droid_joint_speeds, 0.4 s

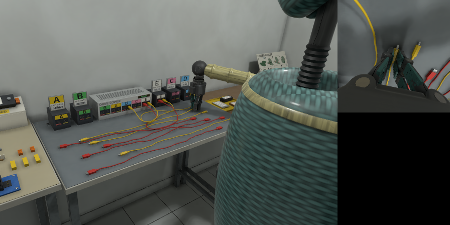R joints 131 102 53 105 -97 -95 125, 505 -739 27, -1 0 -100, -87 50 1, 11. Torso joints 566. Base. Camera 113 577 598, 36 -84 -41, -91 -42 6

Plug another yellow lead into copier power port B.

[0.05, -0.09, 0.12, 0.22, 0.13, -0.16, -0.13, 1.00, 0.000, 0.000, 0.000, 0.000]
